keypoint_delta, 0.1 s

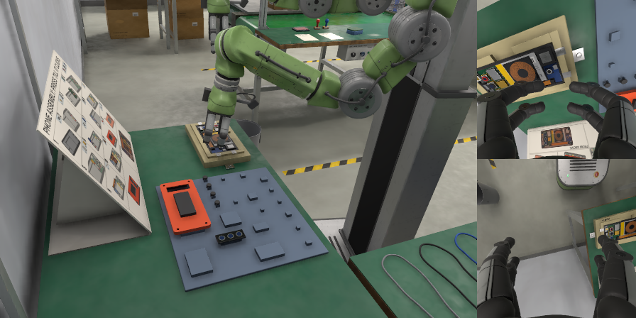R -51 324 1181, 0 100 0, 12 0 -99, 126, tips 18 -74 147, 18 74 147, -18 74 147, -18 -74 147. L -46 481 834, -20 98 -1, 2 0 -100, 34, tips 18 25 131, 18 -25 131, -18 -25 131, -18 25 131. Camera 537, 2 54 84, 100 -5 0

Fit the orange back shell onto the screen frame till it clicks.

R500500500 L489500468499500512515501502i500500500m500500500r500500500
